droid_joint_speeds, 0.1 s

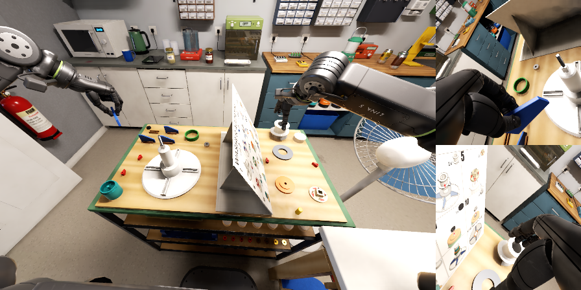R joints 99 49 -83 106 -112 81 -122, 563 -183 234, 0 0 -100, 100 0 0, 81, tips 13 -10 103, 18 89 104, 3 89 105, -11 90 102, -24 88 86. L joints 107 74 -86 92 114 -78 -29, 502 353 276, 0 0 -100, -65 76 0, 1, tips 13 -33 104, 20 -47 105, 6 -47 105, -8 -35 48, -18 -34 43. Torso joints 704. Base. Head 4 45. Camera 135 6 526, 70 4 -71, 6 -100 0

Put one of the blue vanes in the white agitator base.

[0.00, 0.00, 0.00, -0.01, 0.00, 0.00, 0.00, 0.00, 0.000, 0.000, 0.000, 0.000, 0.000, 0.000, 0.000, 0.000, 0.000, 0.000, 0.000, 0.000, 0.000, 0.000, 0.000, 0.00, 0.35, 0.16, 0.79, 0.16, -0.03, 0.04, 1.00, 0.000, 0.000, 0.000, 0.000, 0.000, 0.000, 0.000, 0.000, 0.000, 0.000, 0.000, 0.000, 0.000, 0.000, 0.000, 0.000, 0.000, 0.000, 0.00, 0.00, 0.00]
